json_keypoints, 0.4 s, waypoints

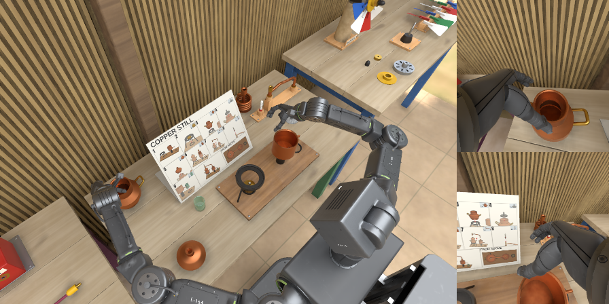R 523 -299 243, 27 46 -84, 87 -50 0, 60, tips 13 3 104, 20 75 105, 5 76 105, -8 33 55, -18 33 50. L 756 307 158, 25 -43 -87, -87 -50 0, 81, tips 13 11 103, 20 -89 104, 6 -89 105, -8 -34 55, -18 -33 50. Base. Camera 95 333 1099, 42 -39 -82, -68 -73 0
{"right": {"points": [490.9, -354.7, 344.2, 488.0, -278.9, 242.9, 557.7, -319.1, 242.8], "thumb": [12.8, 2.6, 104.2], "index": [20.3, 75.3, 105.0], "middle": [5.1, 76.0, 105.4], "ring": [-8.4, 33.4, 55.1], "little": [-18.3, 32.9, 50.3]}, "left": {"points": [726.1, 359.1, 261.4, 712.4, 281.8, 157.7, 799.5, 332.1, 157.5], "thumb": [12.7, 10.6, 103.2], "index": [19.7, -89.0, 104.3], "middle": [5.5, -89.5, 105.3], "ring": [-8.4, -33.7, 55.4], "little": [-18.0, -32.8, 50.4]}, "base": [0.0, 0.0, 0.000]}

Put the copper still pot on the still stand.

{"right": {"points": [490.9, -354.8, 344.2, 488.0, -279.0, 242.9, 557.7, -319.3, 242.7], "thumb": [12.8, 2.7, 104.2], "index": [20.3, 75.5, 105.0], "middle": [5.0, 75.8, 105.4], "ring": [-8.5, 33.4, 54.6], "little": [-18.1, 32.9, 50.4]}, "left": {"points": [741.6, 334.1, 209.3, 728.4, 257.4, 105.0, 815.6, 307.7, 105.6], "thumb": [12.6, 10.3, 103.3], "index": [19.2, -89.0, 104.3], "middle": [5.6, -89.5, 105.3], "little": [-17.7, -32.9, 50.3]}, "base": [-0.2, -0.1, 0.000]}
